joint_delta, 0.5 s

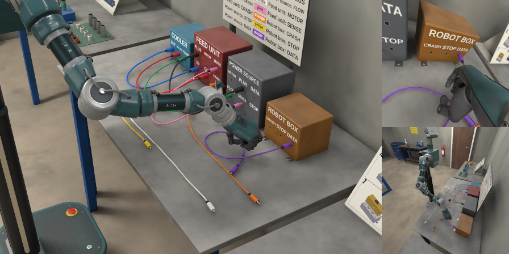R joints 16 47 -13 67 39 -44 36, 564 -492 31, 10 16 -98, 82 -58 -2, 10, tips 17 29 107, 18 65 108, 7 44 74, -10 40 66, -21 40 59. Torso joints 808. Base. Camera -196 -1547 989, 39 72 -57, 88 -48 0

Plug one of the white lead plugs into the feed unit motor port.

R508479493456507540473501t500499500i500500500m500500500r500501500l500500500 B500500500
